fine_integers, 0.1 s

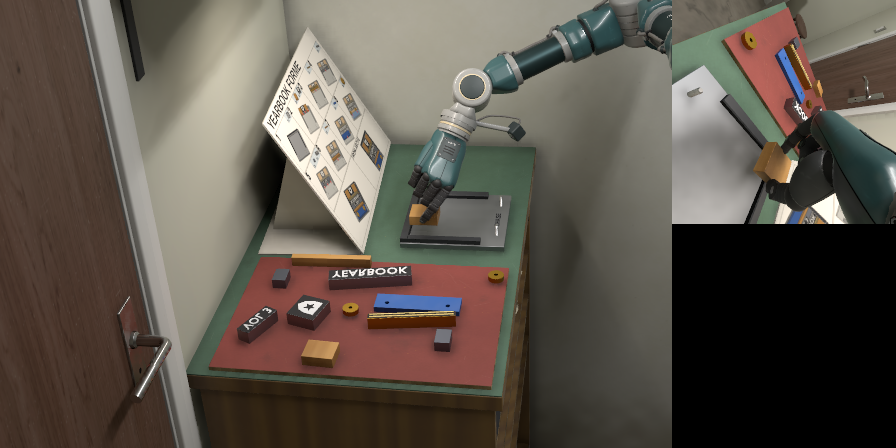R 502 -357 60, 45 -7 -89, 14 99 -1, 23, tips 15 20 124, 15 71 125, 6 45 62, -10 42 56, -22 42 51. Base. Camera 476 1349 1096, 9 -85 -52, -99 -6 -9
50216,-35658,6043,1869,26659,-582,2299,1508,1991,12410,1542,7110,12542,638,4470,6235,-994,4227,5601,-2186,4191,5060,0,0,0

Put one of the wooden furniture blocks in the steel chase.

50164,-35637,5760,1870,26661,-591,776,1678,3899,12002,1732,5190,12046,638,4473,6226,-1039,4174,5667,-2151,4193,5046,-12,2,-1
